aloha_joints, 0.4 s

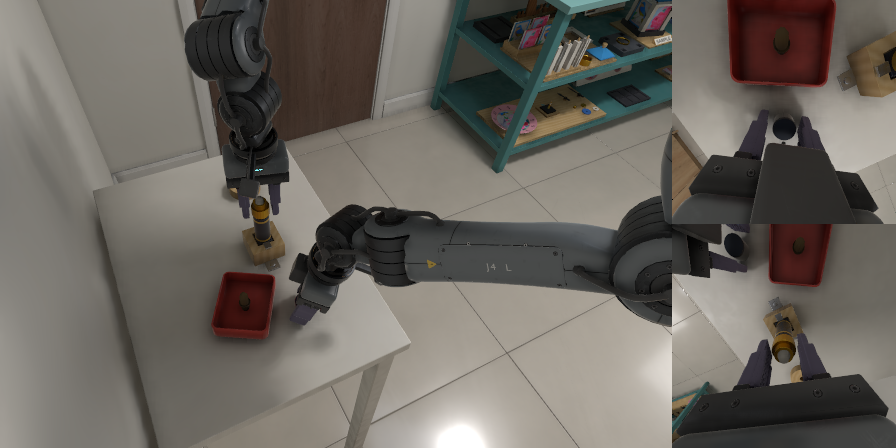R joints 61 1 -109 67 -61 -20 -120, 394 21 120, 0 1 -100, 100 10 0, 38. L joints -9 22 -37 86 -7 -50 31, 331 156 21, 28 -8 -96, -29 -96 -1, 44. Torso joints 674. Base. Camera 365 566 726, -12 -63 -77, -99 12 6
[-0.157, 0.388, -0.638, 1.508, -0.125, -0.870, 0.543, 0.47, 1.061, 0.021, -1.899, 1.173, -1.057, -0.342, -2.093, 0.40, 0.674, 0.000, 0.000, 0.000]

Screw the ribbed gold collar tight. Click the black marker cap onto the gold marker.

[-0.157, 0.389, -0.638, 1.509, -0.125, -0.870, 0.543, 0.00, 1.061, 0.021, -1.899, 1.173, -1.058, -0.343, -2.091, 0.00, 0.674, 0.000, 0.000, 0.000]
